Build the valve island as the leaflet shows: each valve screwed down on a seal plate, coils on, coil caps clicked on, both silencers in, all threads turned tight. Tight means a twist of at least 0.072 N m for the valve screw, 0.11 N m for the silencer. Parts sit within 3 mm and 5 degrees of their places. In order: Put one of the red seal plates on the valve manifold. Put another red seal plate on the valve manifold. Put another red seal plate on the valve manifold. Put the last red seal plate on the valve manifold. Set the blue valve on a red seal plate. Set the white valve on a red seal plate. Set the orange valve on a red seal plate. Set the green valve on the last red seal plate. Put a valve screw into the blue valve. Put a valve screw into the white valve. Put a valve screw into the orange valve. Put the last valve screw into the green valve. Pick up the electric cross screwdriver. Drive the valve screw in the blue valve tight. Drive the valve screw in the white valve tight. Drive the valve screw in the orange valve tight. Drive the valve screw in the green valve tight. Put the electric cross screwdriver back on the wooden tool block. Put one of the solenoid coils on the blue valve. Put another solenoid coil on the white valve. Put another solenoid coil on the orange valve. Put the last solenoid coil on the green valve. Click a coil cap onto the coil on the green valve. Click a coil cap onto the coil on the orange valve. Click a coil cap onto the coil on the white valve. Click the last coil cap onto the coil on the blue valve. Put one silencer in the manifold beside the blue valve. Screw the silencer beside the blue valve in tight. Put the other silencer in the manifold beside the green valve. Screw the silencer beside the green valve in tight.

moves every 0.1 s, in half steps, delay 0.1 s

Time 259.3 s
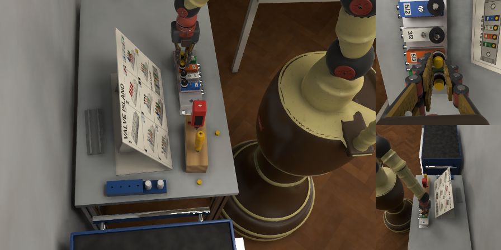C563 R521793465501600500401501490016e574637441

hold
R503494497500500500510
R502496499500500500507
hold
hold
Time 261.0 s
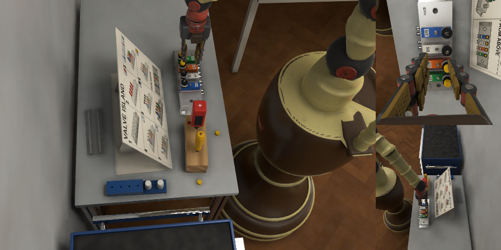C563 R528773451500600501400500490031e590623430

R552486406
R552492406
R553500404
R552508403
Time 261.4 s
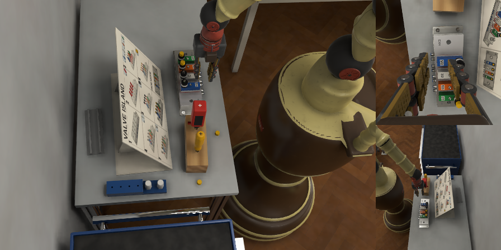C563 R540770429500600501400500490031e602617418

R552514403
R552520406
R550532413
R545548422
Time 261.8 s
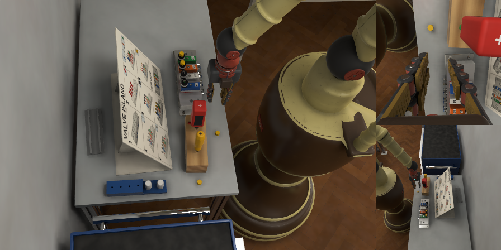C563 R551775409500600502400500490031e606617412

R527574452
R512596483
R501604502
R501598504
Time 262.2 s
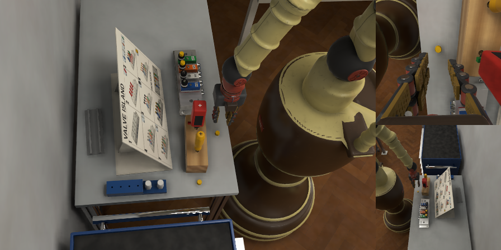C563 R554794403501600501401501490031e590627407

R504578502
R506554501
R504526502
hold
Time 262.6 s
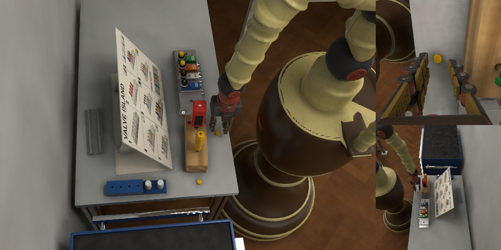C563 R554806403501600500401501490031e581635406

R503500503
hold
R501502502
R501512502
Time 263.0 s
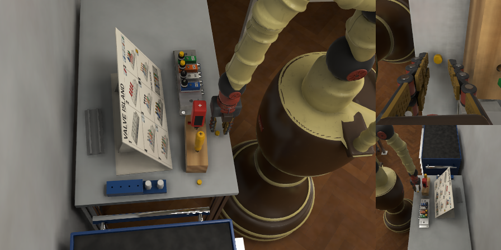C563 R554807403500600500401500490031e580636406

R503526503
R501534504
R500532503500500503500
R503522503
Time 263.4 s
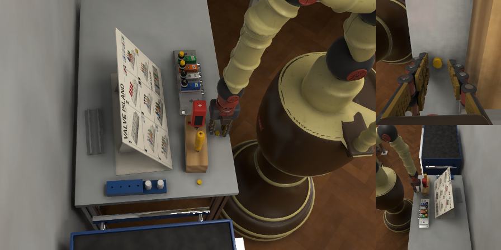C563 R554814403500600500400500490031e574642406

R504512502
hold
hold
hold
R501498502500500500481
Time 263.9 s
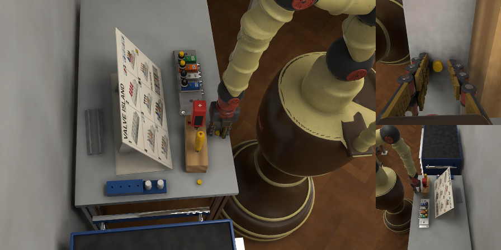C563 R554816403499600500401499490031e573644405

hold
hold
hold
hold
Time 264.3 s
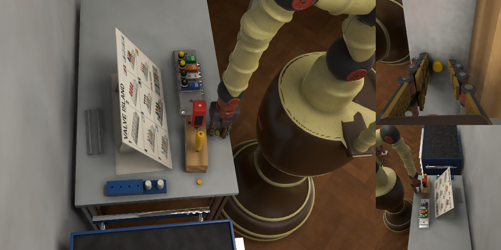C563 R554816403500600500401500490028e573644405

hold
hold
hold
hold
hold
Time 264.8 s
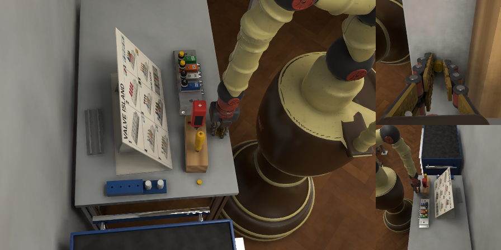C563 R554816403500600500401500490015e573644405

hold
hold
R501496504
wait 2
R503498503
hold
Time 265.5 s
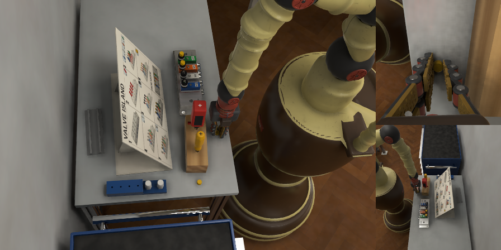C563 R554816403500600500401500490015e573644406

R501494502500500500490
R501478504
R503460513
R502442540
R502434568
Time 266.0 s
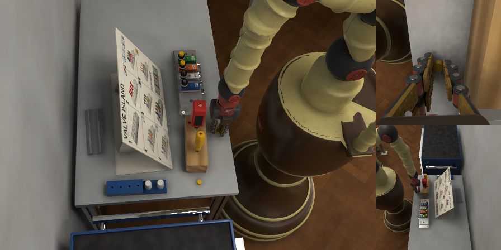C563 R554812404499600500401499490015e576640407

R498434589
R493440599
R482446601
R469450598
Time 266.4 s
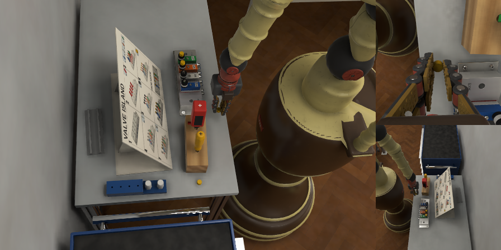C563 R553799421499600499401499490015e586630418

R454454592
R441456585
R427462575
R414468565
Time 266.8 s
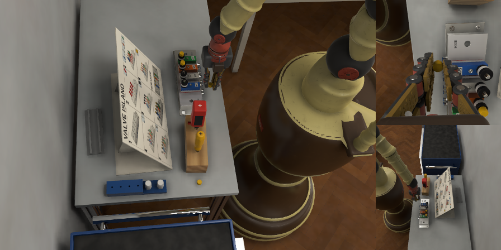C563 R542788442500600499401499490015e588626429

R411480555
R417492545
R445508527
R476520512
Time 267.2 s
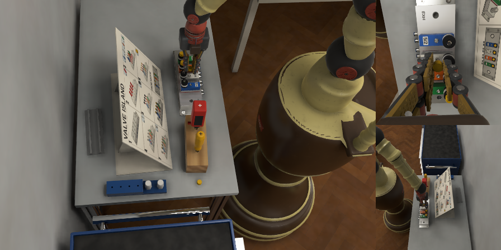C563 R523785453501600500401501490015e579631433

R496514501
hold
R503496497
hold
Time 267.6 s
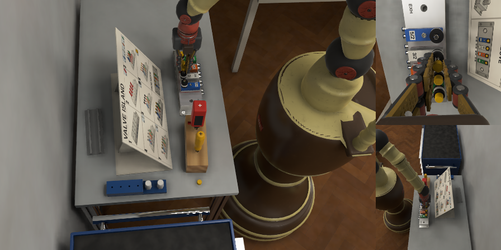C563 R522788454500600500401500490015e578632434

hold
hold
R502496496
hold
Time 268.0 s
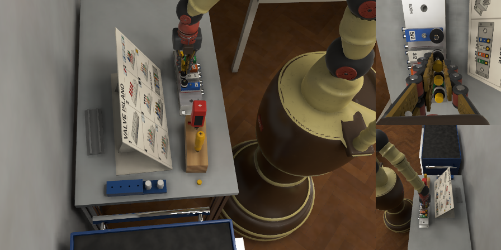C563 R522788454500600500401500490015e578632434

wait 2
R502498499
hold
R503500497
R505504496
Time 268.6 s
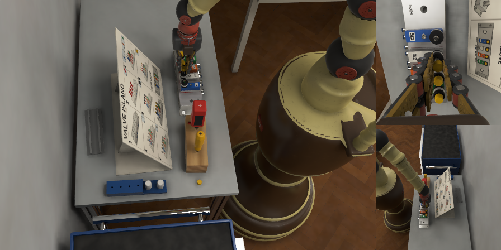C563 R522788454500600500401500490015e578632434

R505510496
R503512497
R502508499
hold
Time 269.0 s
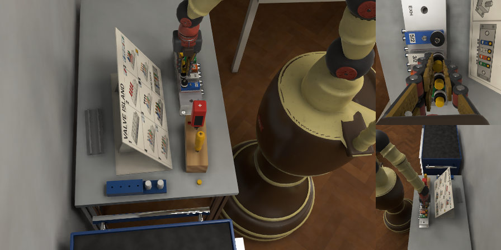C563 R522791453500600500401500490015e576634434

hold
hold
hold
R503504500
R502512499
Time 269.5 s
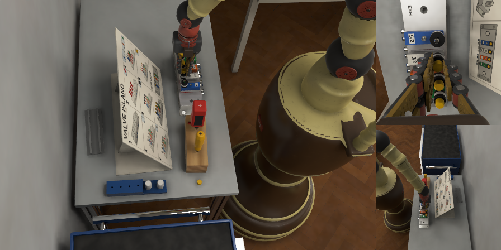C563 R522791453500600500401500490015e576634434

R502514499
R502514499
hold
hold
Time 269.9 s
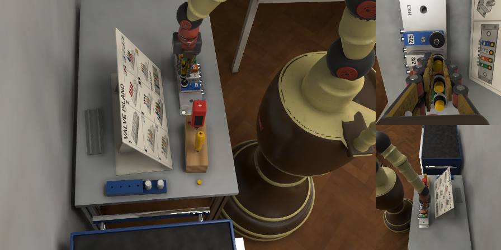C563 R522793453499600500401499490015e575635434

R502514499
R502516499
hold
hold
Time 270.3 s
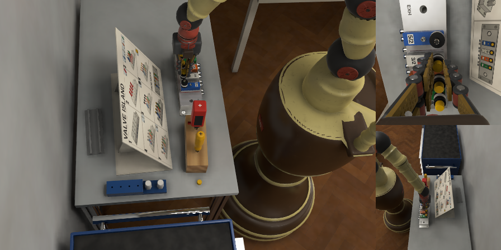C563 R522793453500600500400500490015e575635434

R502502499
R503494500
R503492500
hold
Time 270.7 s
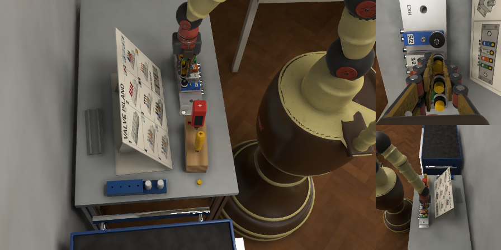C563 R522793453500600500401500490015e575635434

hold
R502494499500502500510
R502496499500502500508
R502498499500500500500
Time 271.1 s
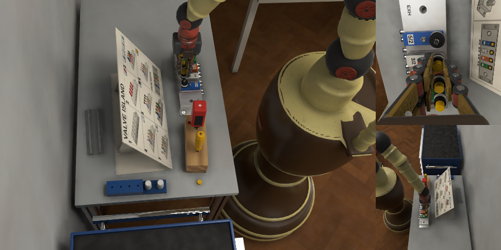C563 R522793453500600500400500491015e575635434

hold
hold
hold
hold
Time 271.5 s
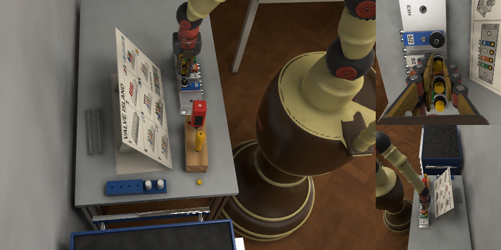C563 R522793453500600500400500491016e575635434

hold
hold
hold
R504478499
R505454496500500500509
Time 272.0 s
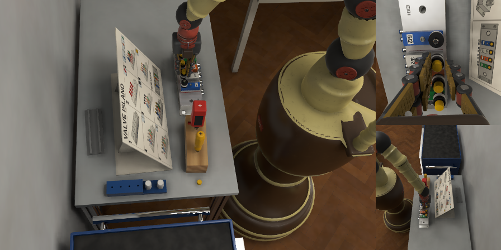C563 R522792453500600500400500491023e576634434

R506424485500502500500
R509406467500506500500
R510402446500510500500
R513414427499514498500
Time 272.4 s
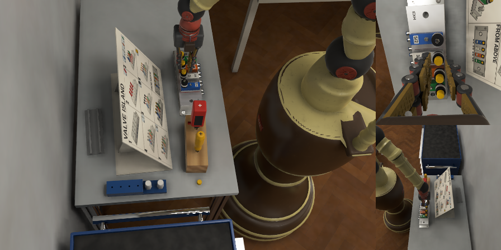C563 R523776449499600500400499493023e588624427

R513428412499516498500
R515440402499518498500
R519452397499520498500
R519460394499522498500
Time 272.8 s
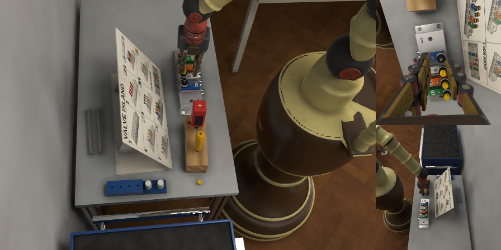C563 R525762430499600501400499506031e600617418

R519468391497522500500
R519476388497522500500
R518484387496522498500
R518492387496522498500
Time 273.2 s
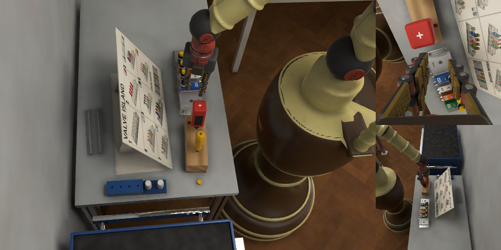C563 R529756410499600501402499520031e605615412

R519500388497522500500
R519506388497522500500
R518516389496522498500
R518528392496520498500
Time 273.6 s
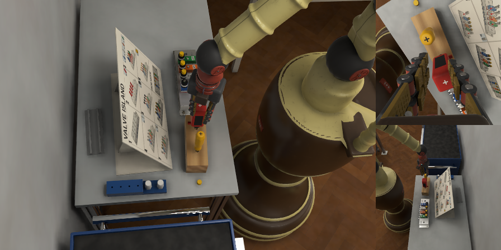C563 R533757382499600502407499537031e605615403

R517542398497520500500
R518558408497518500500
R514578426496514501500
R511592447496510501500
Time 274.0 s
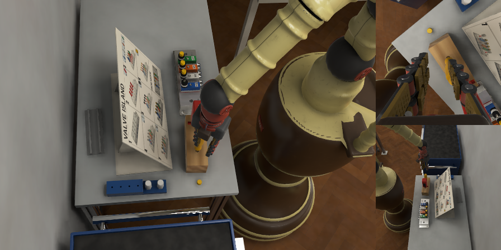C563 R536767361500600502413499550031e596621392

R507604474497506500500
R504610492
R504612502
R505604503
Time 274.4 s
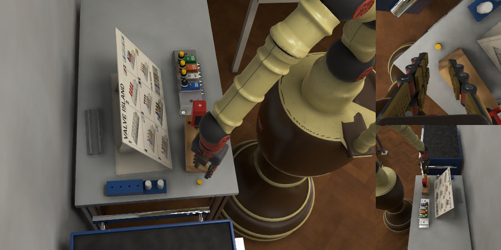C563 R537790356501600501415500553031e583633383

R503584503
R503560503
R504530502
hold
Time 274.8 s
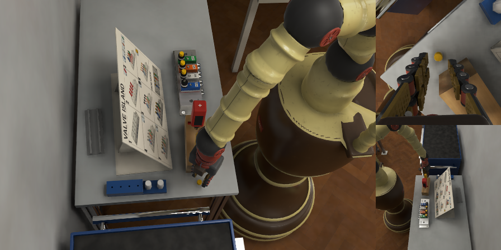C563 R537807356500600501415500553031e575642378

hold
hold
hold
hold
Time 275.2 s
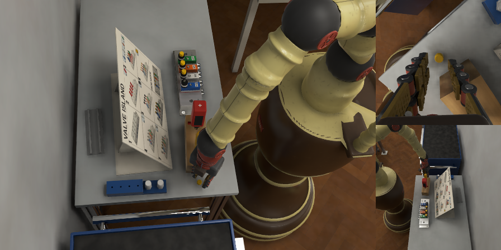C563 R537807356500600500415500553031e575642378

R501498504
hold
R501498504
hold
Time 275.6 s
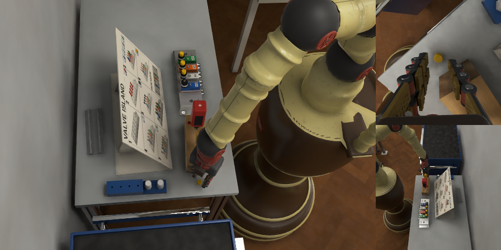C563 R537807356500600500415500553031e575642379

hold
hold
R501520502
R498542501
R500544503
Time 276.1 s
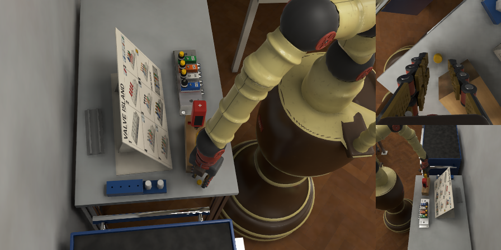C563 R537810356500600500415500553031e572646377

R501526502
R501508502498500501500
hold
R503496503
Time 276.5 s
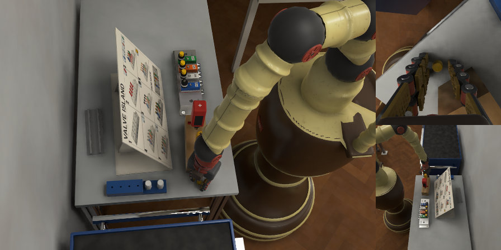C563 R536816356500600500415500553031e571649376

R501498502500502500481
R501498502
hold
hold
